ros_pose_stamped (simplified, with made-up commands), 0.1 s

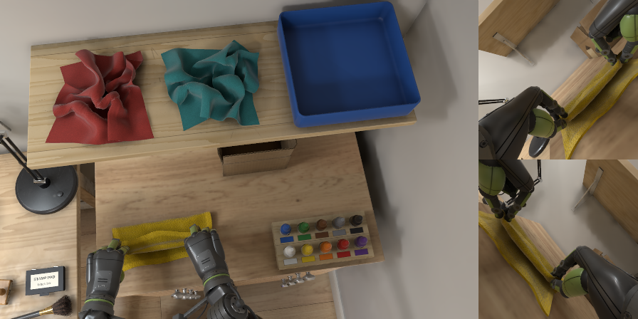R 495 -89 34, 50 -2 -86, 82 32 47, 0, tips 15 37 125, 23 51 126, 8 52 126, -10 43 56, -22 42 51. L 492 97 35, 51 -2 -86, -84 23 -50, 0, tips 15 -37 125, 26 -49 125, 6 -51 125, -10 -43 56, -22 -42 51. Base. Camera 339 -149 1044, 31 -6 -95, -16 -99 1
right_pose: {position: {x: 0.4954, y: -0.0888, z: 0.0341}, orientation: {x: 0.566, y: 0.782, z: 0.146, w: 0.216}}
right_gripper: {position: 0.0000}
right_thumb: {thumb_x: 0.0148, thumb_y: 0.0365, thumb_z: 0.1250}
right_index: {index_x: 0.0231, index_y: 0.0507, index_z: 0.1258}
right_middle: {middle_x: 0.0076, middle_y: 0.0523, middle_z: 0.1263}
right_ring: {ring_x: -0.0100, ring_y: 0.0431, ring_z: 0.0559}
right_little: {little_x: -0.0217, little_y: 0.0417, little_z: 0.0510}
left_pose: {position: {x: 0.4922, y: 0.0967, z: 0.0351}, orientation: {x: -0.596, y: 0.759, z: -0.169, w: 0.201}}
left_gripper: {position: 0.0000}
left_thumb: {thumb_x: 0.0153, thumb_y: -0.0365, thumb_z: 0.1251}
left_index: {index_x: 0.0264, index_y: -0.0495, index_z: 0.1255}
left_middle: {middle_x: 0.0061, middle_y: -0.0509, middle_z: 0.1255}
left_ring: {ring_x: -0.0104, ring_y: -0.0428, ring_z: 0.0558}
left_little: {little_x: -0.0219, little_y: -0.0420, little_z: 0.0511}
base: {forward: 0.0000, left: 0.0000, turn_left: 0.000}

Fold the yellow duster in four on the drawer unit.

right_pose: {position: {x: 0.4956, y: -0.0894, z: 0.0328}, orientation: {x: 0.566, y: 0.782, z: 0.145, w: 0.217}}
right_thumb: {thumb_x: 0.0185, thumb_y: 0.0696, thumb_z: 0.1101}
right_index: {index_x: 0.0189, index_y: 0.0333, index_z: 0.1186}
right_middle: {middle_x: 0.0044, middle_y: 0.0368, middle_z: 0.1171}
right_ring: {ring_x: -0.0099, ring_y: 0.0427, ring_z: 0.0559}
right_little: {little_x: -0.0210, little_y: 0.0408, little_z: 0.0517}
left_pose: {position: {x: 0.4919, y: 0.0968, z: 0.0333}, orientation: {x: -0.596, y: 0.758, z: -0.170, w: 0.201}}
left_gripper: {position: 0.0003}
left_thumb: {thumb_x: 0.0184, thumb_y: -0.0703, thumb_z: 0.1094}
left_index: {index_x: 0.0182, index_y: -0.0329, index_z: 0.1179}
left_middle: {middle_x: 0.0048, middle_y: -0.0367, middle_z: 0.1166}
left_ring: {ring_x: -0.0106, ring_y: -0.0432, ring_z: 0.0556}
left_little: {little_x: -0.0214, little_y: -0.0417, little_z: 0.0514}
base: {forward: 0.0000, left: 0.0000, turn_left: -0.001}
